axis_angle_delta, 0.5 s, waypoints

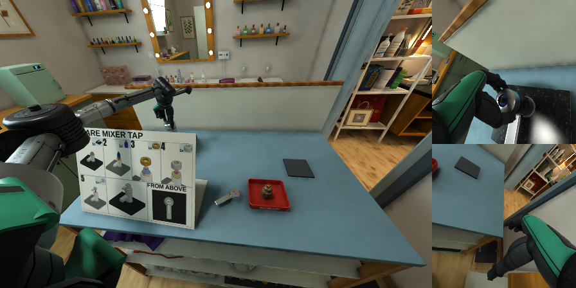R 380 -310 121, -1 -1 -100, 100 -1 -1, 96, tips 15 -12 123, 21 106 124, 4 106 125, -13 107 122, -28 104 102. L 603 553 136, -6 2 -100, -50 -87 1, 47, tips 16 -13 125, 25 -75 125, 5 -75 125, -10 -43 56, -22 -42 51. Base. Head 27 32. Camera 150 41 488, 69 38 -62, 45 -89 -5

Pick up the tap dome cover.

right position: 0.0 0.0 0.0; thumb: 0.0 0.0 0.0
left position: 0.1 0.1 -1.1; rotation: -0.69 -0.72 -0.10 0.4; gripper: 3.3; thumb: 0.4 -4.5 -1.5; index: -0.3 2.5 -0.7; middle: 0.0 2.2 -0.8; ring: 0.0 0.0 0.0; little: 0.1 0.0 0.0
base: 0.0 0.0 0.0
